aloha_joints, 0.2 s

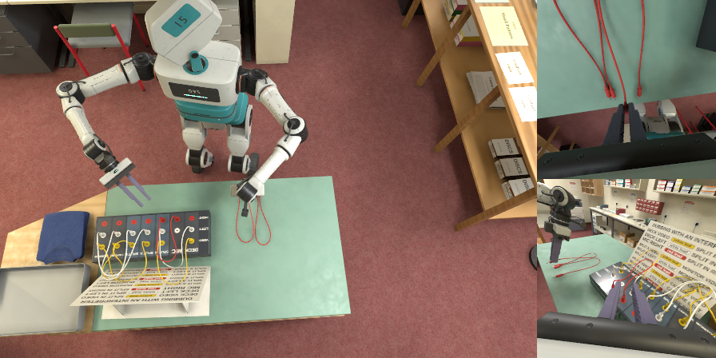R joints 96 54 -90 97 -68 36 -20, 608 -106 199, 50 71 -49, 82 -58 -1, 26. L joints 107 41 -111 76 -58 101 44, 445 268 79, -41 -8 -91, 20 -98 0, 10. Torso joints 355. Base. Camera 962 401 1507, -37 -3 -93, -15 99 2
[1.864, 0.715, -1.946, 1.329, -1.017, 1.771, 0.769, 0.08, 1.673, 0.943, -1.564, 1.692, -1.189, 0.627, -0.351, 0.20, 0.355, 0.000, 0.000, 0.000]

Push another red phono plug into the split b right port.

[1.932, 0.738, -1.922, 1.398, -1.045, 1.779, 0.782, 0.00, 1.673, 0.944, -1.564, 1.693, -1.189, 0.627, -0.351, 0.20, 0.355, 0.000, 0.000, 0.000]
